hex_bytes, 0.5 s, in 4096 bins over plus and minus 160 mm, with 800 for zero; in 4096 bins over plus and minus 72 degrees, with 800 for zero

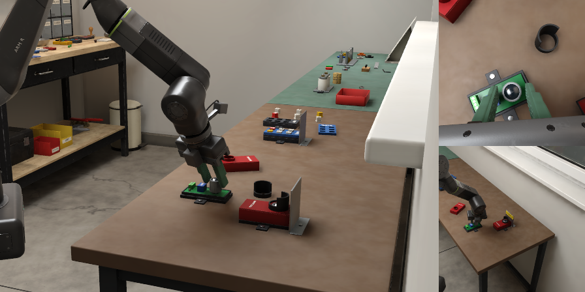R -4 444 1279, 30 88 36, 77 0 -64, 39. Base. Camera 1341, 0 27 96, 100 -1 0

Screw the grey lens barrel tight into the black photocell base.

80880381B80D69C7F6A43800800800
